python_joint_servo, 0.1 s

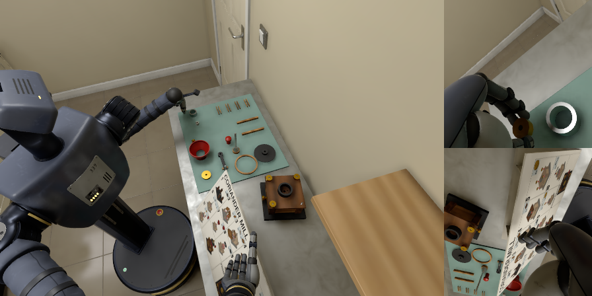R joints 89 14 -61 49 -72 97 -62, 623 8 374, -24 94 -24, 1 -25 -97, 96, tips 15 -12 123, 21 106 124, 4 106 125, -13 107 122, -28 104 102. L joints -37 8 70 126 3 -102 70, 20 603 65, 1 0 -100, 61 -79 0, 18, tips 15 -28 125, 24 -60 126, 6 -61 126, -10 -40 60, -21 -40 54. Torso joints 761. Base. Camera 660 -136 1019, -29 50 -82, 91 41 -7
right.servo_j([1.547, 0.247, -1.072, 0.860, -1.257, 1.698, -1.084])
right.gripper.move(0.096)
right.move_thumb(0.015, -0.012, 0.123)
right.move_index(0.021, 0.106, 0.124)
right.move_middle(0.004, 0.106, 0.125)
right.move_ring(-0.013, 0.107, 0.122)
right.move_little(-0.028, 0.104, 0.102)
left.servo_j([-0.644, 0.134, 1.218, 2.194, 0.052, -1.779, 1.218])
left.gripper.move(0.018)
left.move_thumb(0.015, -0.028, 0.125)
left.move_index(0.024, -0.060, 0.126)
left.move_middle(0.006, -0.061, 0.126)
left.move_ring(-0.010, -0.040, 0.060)
left.move_little(-0.021, -0.040, 0.054)
torso.move(0.761)
base.move(0.000, 0.000, 0.000)

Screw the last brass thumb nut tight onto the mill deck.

right.servo_j([1.548, 0.244, -1.073, 0.855, -1.258, 1.698, -1.086])
left.servo_j([-0.652, 0.256, 1.220, 2.261, 0.150, -1.861, 1.126])
left.gripper.move(0.003)
left.move_thumb(0.016, -0.041, 0.121)
left.move_index(0.022, -0.053, 0.124)
left.move_middle(0.006, -0.053, 0.123)
left.move_ring(-0.010, -0.041, 0.057)
left.move_little(-0.021, -0.041, 0.052)
